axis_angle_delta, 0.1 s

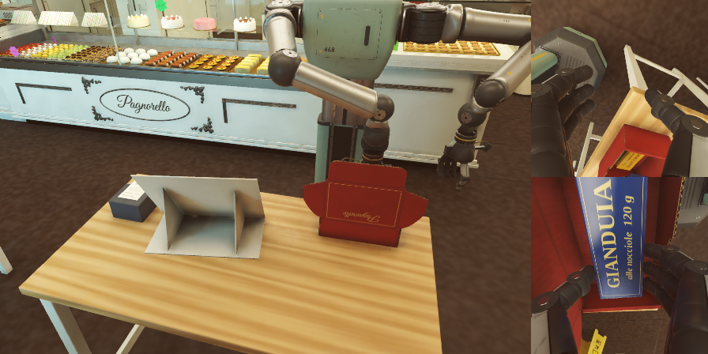R 416 130 910, 0 0 -100, -100 -2 0, 53, tips 0 -36 144, 23 34 146, 0 34 146, -23 34 146. L 255 397 921, 1 -1 -100, 94 33 1, 59, tips 0 40 145, 23 -38 146, 0 -38 147, -23 -37 147. Base. Camera 1427 114 1642, -80 -25 -55, -28 96 -3

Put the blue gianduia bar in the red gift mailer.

right position: 0.0 2.1 0.1; rotation: 0.50 -0.86 -0.05 0.3; gripper: 3.8; thumb: 0.0 1.6 -0.3; index: 0.0 -0.9 -0.1; middle: 0.0 -1.0 -0.1; ring: 0.0 -0.9 -0.1
left position: 0.0 0.0 0.0; gripper: 6.0; thumb: 0.0 0.0 0.0; index: 0.0 0.1 0.0; middle: 0.0 0.0 0.0; ring: 0.0 0.0 0.0
base: 0.0 0.0 0.0
